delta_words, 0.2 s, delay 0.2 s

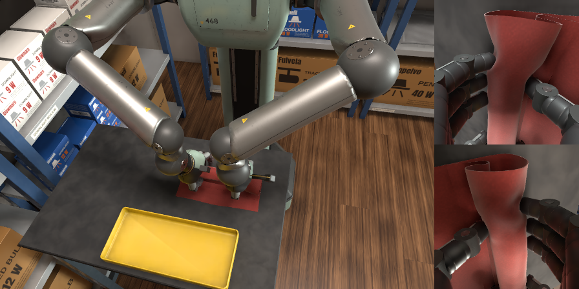R -112 765 494, 17 90 41, 24 -44 87, 33, tips 0 -26 144, 23 20 145, 0 25 146, -23 26 147. L 4 765 463, 6 90 43, -25 43 -87, 33, tips 0 25 144, 23 -19 145, 0 -26 147, -23 -24 146. Base. Camera 796, -7 79 61, 100 8 0

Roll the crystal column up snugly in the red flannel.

R right 4 away 11 tipaway 0 close 15t500530486i500487495m500483494r500481494 L right 1 down 1 away 11 tipaway 0 close 15t500472488i500510497m500517495r500516496 B500500500
